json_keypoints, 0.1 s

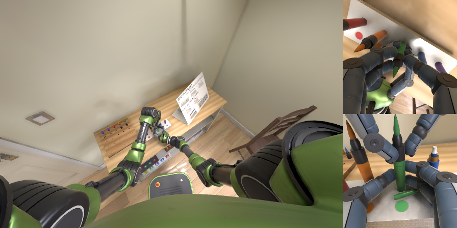R 544 49 66, 88 46 -10, 46 -89 0, 7, tips 0 -12 145, 12 12 146, -12 13 145. L 550 48 109, -9 11 -99, 77 -63 -14, 10, tips 0 14 145, 12 -13 146, -12 -14 147. Base. Camera 103 -10 939, 53 -8 -84, -15 -99 0
{"right": {"points": [438.3, -6.5, 77.5, 537.8, 60.9, 65.8, 550.5, 36.6, 65.9], "thumb": [0.0, -12.2, 144.7], "index": [11.5, 12.0, 145.6], "middle": [-11.5, 12.6, 145.3]}, "left": {"points": [560.9, 35.3, 227.9, 561.8, 38.6, 107.0, 538.5, 57.6, 111.2], "thumb": [0.0, 14.1, 145.5], "index": [11.5, -12.7, 146.4], "middle": [-11.5, -14.0, 146.5]}, "base": [0.0, 0.0, 0.000]}

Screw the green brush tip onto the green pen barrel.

{"right": {"points": [436.7, -7.2, 77.0, 537.9, 57.0, 65.3, 547.2, 39.3, 65.3], "thumb": [0.0, 11.3, 132.1], "index": [11.5, -4.6, 138.2], "middle": [-11.5, -7.5, 135.7]}, "left": {"points": [560.7, 33.9, 227.6, 561.2, 37.8, 106.9, 539.3, 55.4, 110.7], "thumb": [0.0, 12.1, 144.5], "index": [11.5, -11.0, 146.3], "middle": [-11.5, -13.0, 146.3]}, "base": [-0.1, -0.2, 0.000]}
